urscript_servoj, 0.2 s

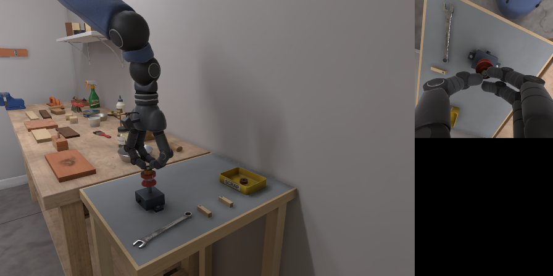R joints 133 -10 120 125 48 24 84, 544 -540 112, -1 0 -100, 28 96 0, 1, tips 0 -14 158, 15 14 161, -15 6 158. Torso joints 614. Base. Camera -61 -886 405, 92 27 -29, 29 -96 1
servoj([2.3260, -0.1673, 2.1014, 2.1771, 0.8429, 0.4170, 1.4609])
rq_move(253)
set_thumb([0.000, -0.014, 0.158])
set_index([0.015, 0.014, 0.161])
set_middle([-0.015, 0.006, 0.158])
set_torso([0.614])
set_base([0.000, 0.000, 0.0000])

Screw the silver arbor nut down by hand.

servoj([2.3479, -0.1481, 2.1234, 2.1777, 0.8110, 0.4230, 1.8675])
rq_move(255)
set_thumb([0.000, -0.009, 0.156])
set_index([0.015, 0.007, 0.158])
set_base([0.000, 0.000, -0.0002])
